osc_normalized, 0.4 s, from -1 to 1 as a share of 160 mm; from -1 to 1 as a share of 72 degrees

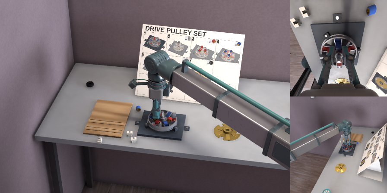R 718 -475 63, 0 0 -100, 3 -100 0, 19. Base. Camera 457 972 1185, 17 -80 -58, -98 -20 0

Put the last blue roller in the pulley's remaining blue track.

[0.253, -0.210, 0.075, 0.006, 0.000, 0.064, 0.33, 0.000, 0.000, 0.000]
